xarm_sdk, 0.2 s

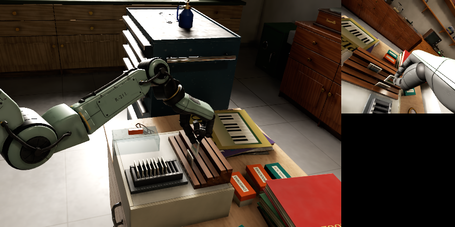R 651 313 242, 8 -6 -100, 100 -1 8, 0, tips 20 47 148, 22 65 149, 8 53 82, -13 49 73. Base. Camera 416 -412 771, 18 84 -51, 98 -16 7
arm.set_servo_cartesian([651.3, 313.0, 242.1, 175.5, 3.5, 89.4])
arm.set_gripper_position(0)
arm.move_thumb(19.6, 47.5, 147.8)
arm.move_index(22.2, 64.6, 149.5)
arm.move_middle(7.9, 52.7, 82.1)
arm.move_ring(-13.4, 48.7, 73.4)
base.move(0.0, 0.0, 0.0)

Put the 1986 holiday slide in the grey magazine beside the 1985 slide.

arm.set_servo_cartesian([610.1, 302.1, 233.0, 176.8, 5.9, 89.0])
arm.move_thumb(20.6, 55.5, 144.7)
arm.move_index(23.4, 56.5, 146.5)
arm.move_middle(7.8, 52.7, 78.1)
arm.move_ring(-13.4, 49.7, 70.4)
